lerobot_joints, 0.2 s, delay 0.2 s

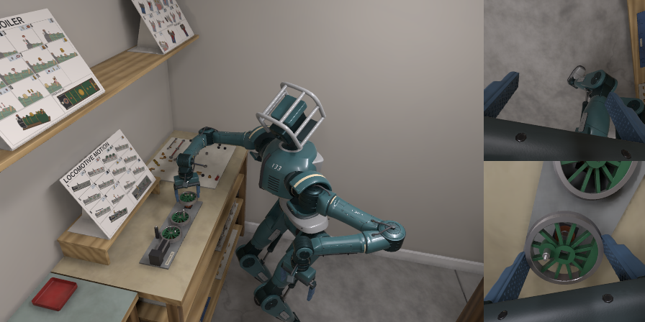R joints 79 46 -78 105 -96 97 150, 450 -194 66, -1 0 -100, 100 -3 -1, 90. L joints 90 122 -100 141 -98 84 -135, 189 420 33, 0 0 -100, 42 -91 0, 110. Torso joints 356. Base. Camera 695 1104 1107, -31 -78 -54, -93 36 2
{"right_j1.pos": 79.4, "right_j2.pos": 45.7, "right_j3.pos": -77.6, "right_j4.pos": 105.1, "right_j5.pos": -95.7, "right_j6.pos": 96.7, "right_j7.pos": 150.3, "right_grip.pos": 82, "left_j1.pos": 90.2, "left_j2.pos": 122.1, "left_j3.pos": -100.3, "left_j4.pos": 141.4, "left_j5.pos": -98.0, "left_j6.pos": 83.7, "left_j7.pos": -135.3, "left_grip.pos": 100, "t1.pos": 355.6, "forward.pos": 0.0, "left.pos": 0.0, "turn_left.pos": 0.0}

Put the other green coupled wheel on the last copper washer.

{"right_j1.pos": 78.4, "right_j2.pos": 45.0, "right_j3.pos": -78.2, "right_j4.pos": 104.5, "right_j5.pos": -97.0, "right_j6.pos": 95.6, "right_j7.pos": 151.3, "right_grip.pos": 69, "left_j1.pos": 90.2, "left_j2.pos": 122.2, "left_j3.pos": -100.4, "left_j4.pos": 141.4, "left_j5.pos": -98.0, "left_j6.pos": 83.7, "left_j7.pos": -135.3, "left_grip.pos": 100, "t1.pos": 355.7, "forward.pos": 0.1, "left.pos": 0.0, "turn_left.pos": 0.0}
